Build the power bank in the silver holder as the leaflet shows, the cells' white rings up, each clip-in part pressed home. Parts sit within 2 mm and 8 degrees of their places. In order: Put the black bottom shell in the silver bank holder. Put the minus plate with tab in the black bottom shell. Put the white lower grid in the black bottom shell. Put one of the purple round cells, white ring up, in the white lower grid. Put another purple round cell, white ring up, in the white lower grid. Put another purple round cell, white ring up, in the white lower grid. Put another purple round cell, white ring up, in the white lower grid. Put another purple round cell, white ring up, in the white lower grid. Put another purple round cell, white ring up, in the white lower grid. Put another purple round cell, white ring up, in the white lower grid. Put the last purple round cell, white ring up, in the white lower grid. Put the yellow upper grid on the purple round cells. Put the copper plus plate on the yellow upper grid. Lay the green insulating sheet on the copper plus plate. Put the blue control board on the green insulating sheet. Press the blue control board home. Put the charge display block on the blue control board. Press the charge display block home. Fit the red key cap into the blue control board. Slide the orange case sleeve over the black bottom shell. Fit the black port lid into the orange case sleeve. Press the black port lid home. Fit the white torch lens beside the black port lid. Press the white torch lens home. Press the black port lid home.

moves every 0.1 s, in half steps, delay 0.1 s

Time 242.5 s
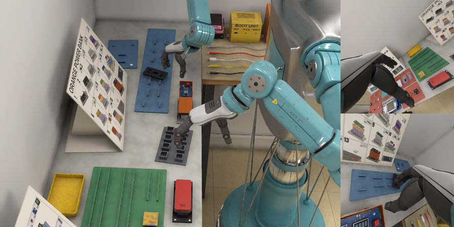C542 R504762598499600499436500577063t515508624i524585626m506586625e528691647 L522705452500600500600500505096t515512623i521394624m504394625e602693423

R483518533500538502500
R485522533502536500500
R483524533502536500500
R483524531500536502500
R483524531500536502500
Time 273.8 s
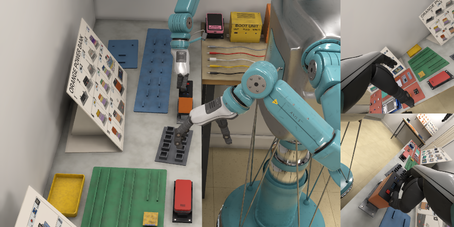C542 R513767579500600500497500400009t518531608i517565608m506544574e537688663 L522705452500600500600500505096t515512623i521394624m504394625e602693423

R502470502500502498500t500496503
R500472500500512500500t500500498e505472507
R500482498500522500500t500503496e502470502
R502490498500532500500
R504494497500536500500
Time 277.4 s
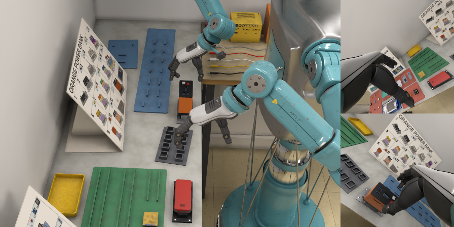C542 R516754577500600500400500503092t516493624i521603625m505596626e529695647 L522705452500600500600500505096t515512623i521394624m504394625e602693423

Ri503503499m502510499
Rt499498499i501502500
Ri500501500m500502500
Ri500501500
hold
hold
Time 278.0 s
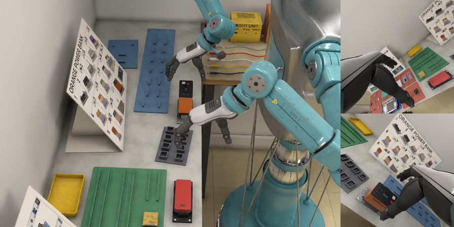C542 R516754577500600500400500503096t515488623i524606624m507606625e529695647 L522705452500600500600500505096t515512623i521394624m504394625e602693423

Rt500509501i500494501m500496500
Rt500515501i500488501m500491500
Rt500517501i500488501m500488500
Rt500515501i500488500m500488500
Rt500514500i500489500m500488500
Rt500513500i500489500m500488500
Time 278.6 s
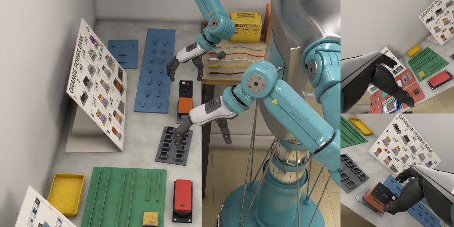C542 R516754577500600500400500503073t516505624i524592626m506594625e529695647 L522705452500600500600500505096t515512623i521394624m504394625e602693423

Rt500512500i500489500m500488500
Rt500510500i500488500m500488500
Rt500509500i500488500m500488500
Rt500508500i500488500m500488500
Rt500502500i500494500m500490500
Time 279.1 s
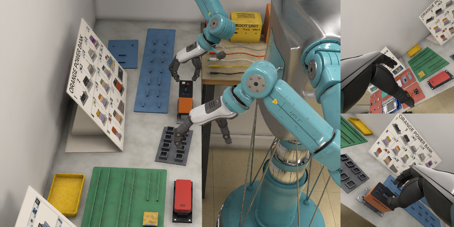C542 R516754577500600500400500503035t515523624i524572626m506574625e529695647 L522705452500600500600500505096t515512623i521394624m504394625e602693423

Rt500502500i500495500m500495500
Ri500498500m500500499
Rt500505499i500496499m500499499
Rt500502500i500499500m500498500
Rt500502499i500498499m500499500
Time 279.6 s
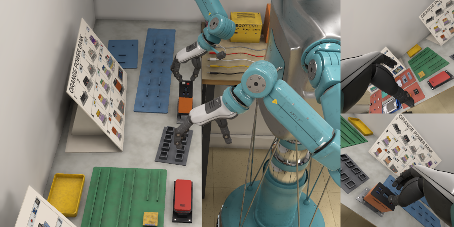C542 R516754577500600500400500503024t515528624i524565625m506568624e529695647 L522705452500600500600500505096t515512623i521394624m504394625e602693423

R500502500t500505499i500498500m500498500
R500506500t499500500i501500500m500501500
R500512500i500502501m500500501
R500514500t500497501i500502500m500500501
R500514500
